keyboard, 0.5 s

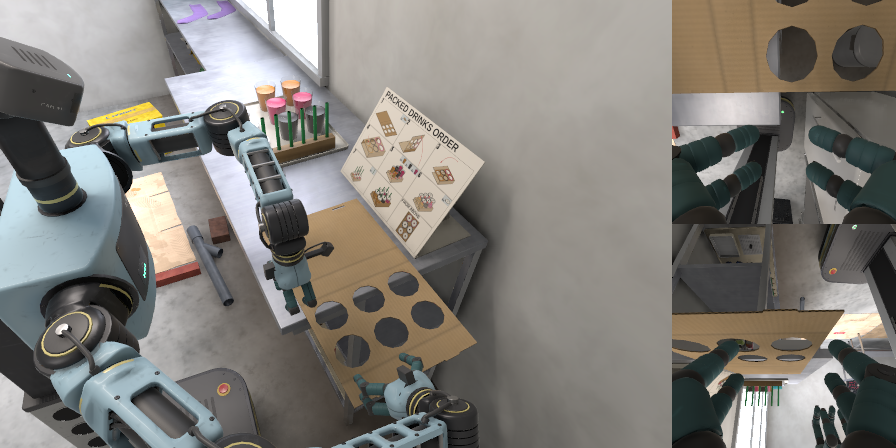R 102 746 342, -31 69 65, -90 0 -44, 83, tips 19 -50 131, 19 50 131, -19 50 131, -19 -50 131. L -82 698 491, 0 100 0, 44 0 -90, 38, tips 19 27 112, 19 -27 112, -19 -27 112, -19 27 112. Base. Camera 1698, 1 70 71, 100 -1 0

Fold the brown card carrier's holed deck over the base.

L> x1 B 80 -55 1.2
